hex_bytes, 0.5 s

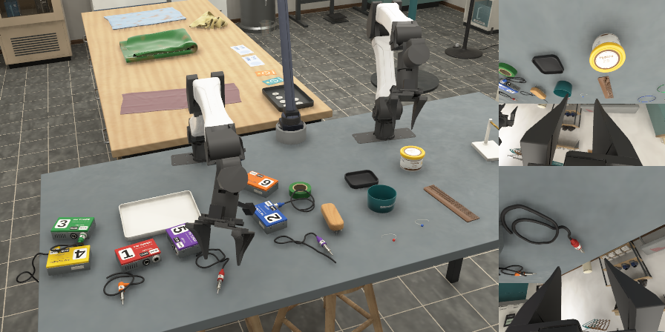R -90 772 904, -18 80 -57, 95 -1 -32, 75. L 406 687 1348, -9 84 -54, 99 1 -16, 45. Camera 831, -2 51 86, 100 4 0

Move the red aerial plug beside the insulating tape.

8D57D287E7EE84C792616800800800800800800651
